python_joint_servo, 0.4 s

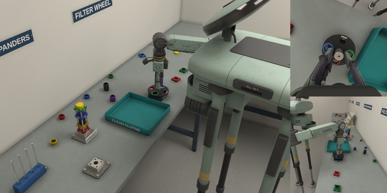R joints 90 102 -71 127 -68 98 13, 549 -146 81, 0 0 -100, -45 89 0, 33. Torso joints 611. Base. Camera -209 978 899, 50 -66 -55, -80 -60 0
arm.servo_j([1.578, 1.783, -1.232, 2.217, -1.195, 1.707, 0.231])
arm.gripper.move(0.033)
torso.move(0.611)
base.move(0.000, 0.000, 0.000)

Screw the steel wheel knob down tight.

arm.servo_j([1.578, 1.776, -1.228, 2.221, -1.201, 1.709, -0.626])
